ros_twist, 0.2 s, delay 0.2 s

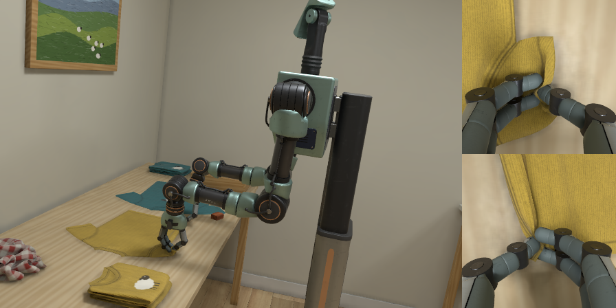R 478 -106 17, 15 32 -94, 99 -5 14, 0, tips 0 -7 143, 12 4 143, -12 5 143. L 410 150 16, 4 -21 -98, -100 -1 -4, 0, tips 0 7 142, 12 -5 144, -12 -6 143. Base. Camera -91 1463 646, 24 -95 -19, -96 -27 12

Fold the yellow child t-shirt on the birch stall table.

right_twist: {linear: {x: 0.013, y: -0.001, z: 0.033}, angular: {x: -0.02, y: 0.23, z: 0.04}}
right_gripper: {position: 0.000}
right_thumb: {thumb_x: 0.000, thumb_y: -0.013, thumb_z: 0.010}
right_index: {index_x: 0.000, index_y: 0.003, index_z: 0.004}
right_middle: {middle_x: 0.000, middle_y: 0.010, middle_z: 0.006}
left_twist: {linear: {x: 0.055, y: -0.001, z: 0.100}, angular: {x: 0.03, y: -0.01, z: 0.00}}
left_gripper: {position: 0.000}
left_thumb: {thumb_x: 0.000, thumb_y: 0.036, thumb_z: 0.025}
left_index: {index_x: 0.000, index_y: -0.028, index_z: 0.015}
left_middle: {middle_x: 0.000, middle_y: -0.029, middle_z: 0.017}
cmd_vel: {linear: {x: 0.000, y: 0.000}, angular: {z: 0.00}}
